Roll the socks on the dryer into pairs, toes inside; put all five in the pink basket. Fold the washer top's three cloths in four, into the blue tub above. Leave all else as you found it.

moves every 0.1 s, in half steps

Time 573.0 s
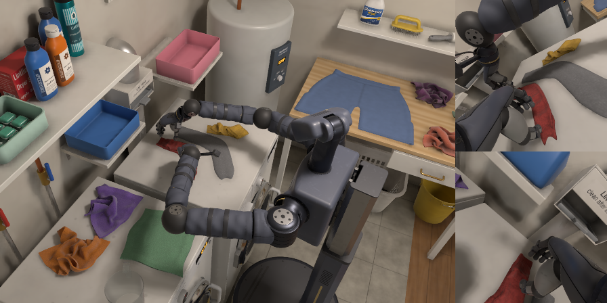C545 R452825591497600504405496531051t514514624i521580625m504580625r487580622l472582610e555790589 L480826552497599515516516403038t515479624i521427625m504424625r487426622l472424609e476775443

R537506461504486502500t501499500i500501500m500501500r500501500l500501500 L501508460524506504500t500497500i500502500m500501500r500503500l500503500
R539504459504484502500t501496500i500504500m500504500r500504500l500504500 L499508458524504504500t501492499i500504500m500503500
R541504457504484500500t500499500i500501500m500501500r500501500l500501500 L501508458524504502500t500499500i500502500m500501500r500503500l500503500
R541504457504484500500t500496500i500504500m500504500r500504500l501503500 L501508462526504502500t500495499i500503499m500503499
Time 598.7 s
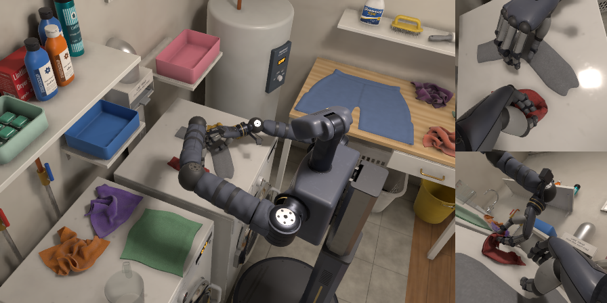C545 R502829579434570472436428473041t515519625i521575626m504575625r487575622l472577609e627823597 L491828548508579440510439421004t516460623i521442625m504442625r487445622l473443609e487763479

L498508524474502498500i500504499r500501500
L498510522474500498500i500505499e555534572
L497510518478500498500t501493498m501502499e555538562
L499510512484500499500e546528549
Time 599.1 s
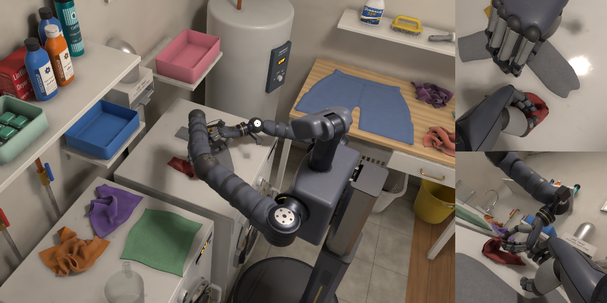C545 R502829579434570472436428473041t515519625i521575626m504575625r487575622l472577609e627823597 L491830552509566425508425435003t516460623i521442625m504442625r487446622l473444609e499769495

L500510504488500501500m500503499e534520530
L500512498492500501500r500501500l500501500e519522517
L500516496494500498500t500492498i499505498
L500516494
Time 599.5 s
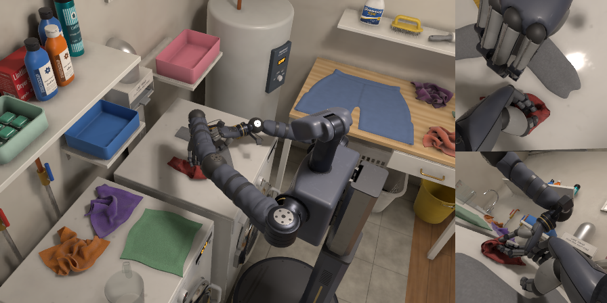C545 R502829579434570472436428473041t515519625i521575626m504575625r487575622l472577609e627823598 L491832552510560421507420440003t516461623i521442625m504443625r487447622l473445609e504774500

L500514496498500500500
L500510496498500500500i500506498m501503499r500501500l500501500
hold
hold
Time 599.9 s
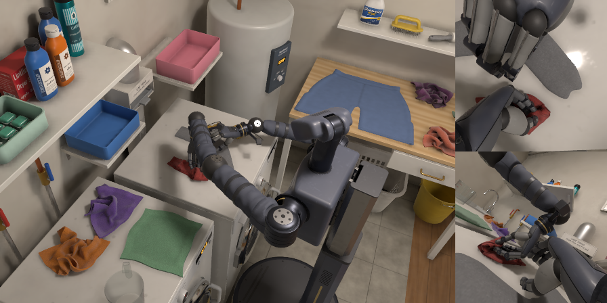C545 R502828579434570472436428473041t515519625i521575626m504575625r487575622l472577609e627823598 L491835551510559420507419441003t516460624i521442625m504443625r487448622l473446609e505775500

L500500500t501491497
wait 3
L498502502
L498502504502500500500
L500502504504500502500t500494498i499505499r500499500l500499500
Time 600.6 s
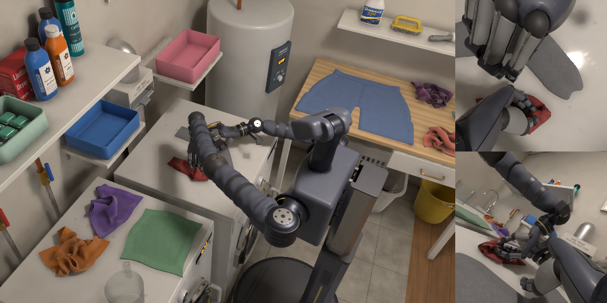C545 R502829579434570472436428473041t515519625i521575626m504575625r487575622l472577609e627823598 L491835552510560420507420441003t516460624i521442625m505442625r487448622l473446609e505776501

L498502504506500502500t500501500i499500500m500499500r500494500l500494500
L496502506508500501500t499506501i500498500m499497500r500492500l499492500
L498502506510500501500t499506501i500497500r500493500l500494500
L498502506514500501500t499506500l500496500
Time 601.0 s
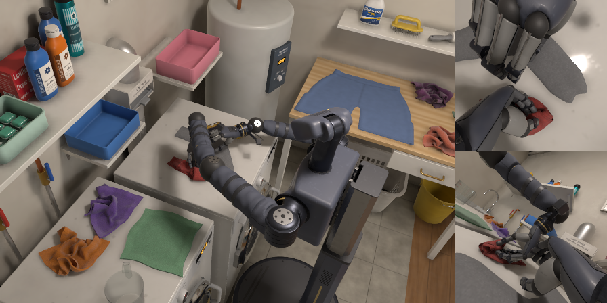C545 R502829579434570472436428473041t515519625i521575626m504575625r487575622l472577609e627823598 L490836554509565425508424435011t515466624i521440625m504440625r487440622l472439609e503775498

L498502504518500501500t500502500i500499500e465502466
L498500502526500502500
L500500502532500504500
L500500500534500503500
